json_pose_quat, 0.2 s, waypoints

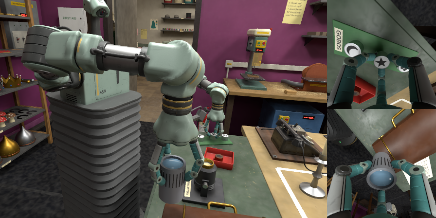R 609 -304 268, 0 0 -100, 74 -68 0, 51, tips 0 -33 146, 29 17 146, -29 17 146. L 493 382 45, 0 0 -100, -1 100 0, 33, tips 0 24 146, 21 -12 146, -22 -12 146. Base. Camera 792 -657 566, -49 80 -35, 85 53 4
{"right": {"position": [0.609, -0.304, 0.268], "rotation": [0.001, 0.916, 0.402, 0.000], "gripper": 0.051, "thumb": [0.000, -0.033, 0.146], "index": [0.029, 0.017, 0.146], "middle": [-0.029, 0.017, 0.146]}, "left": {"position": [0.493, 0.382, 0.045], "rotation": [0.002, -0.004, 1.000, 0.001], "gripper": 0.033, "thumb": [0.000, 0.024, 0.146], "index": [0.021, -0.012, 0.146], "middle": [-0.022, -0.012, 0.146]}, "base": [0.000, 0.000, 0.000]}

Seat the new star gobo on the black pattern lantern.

{"right": {"position": [0.609, -0.304, 0.269], "gripper": 0.036, "thumb": [0.000, -0.010, 0.136], "index": [-0.002, 0.001, 0.131], "middle": [0.003, 0.001, 0.130]}, "left": {"position": [0.494, 0.372, 0.076], "gripper": 0.018, "thumb": [0.000, 0.016, 0.143], "index": [0.010, -0.006, 0.142], "middle": [-0.011, -0.006, 0.141]}}
